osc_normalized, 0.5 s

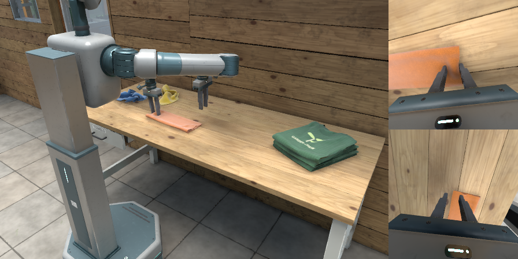R 581 -262 927, 0 0 -100, -100 0 0, 36. L 533 79 816, -1 -11 -99, 6 99 -11, 40. Base. Camera -758 -1207 1648, 70 53 -47, 59 -81 -3

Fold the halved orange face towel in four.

[-0.001, 0.002, 0.000, 0.000, 0.000, 0.000, 0.43, -0.003, -0.033, -0.002, -0.049, 0.002, -0.001, 0.54, 0.000, 0.000, 0.000]
